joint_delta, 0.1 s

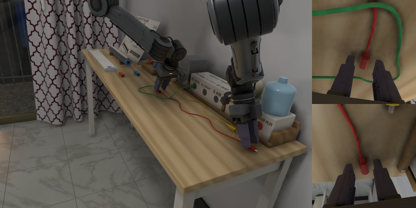R joints 8 26 -48 75 -16 -77 142, 360 -272 26, 6 -42 -90, 99 14 0, 32. L joints 0 13 -50 74 51 -83 97, 296 216 30, -6 42 -91, -99 -13 0, 32. Torso joints 653. Base. Camera -188 -661 415, 43 80 -43, 89 -44 7

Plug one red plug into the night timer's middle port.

R507497494478504517500500 L490486529477480533499500 B500500500
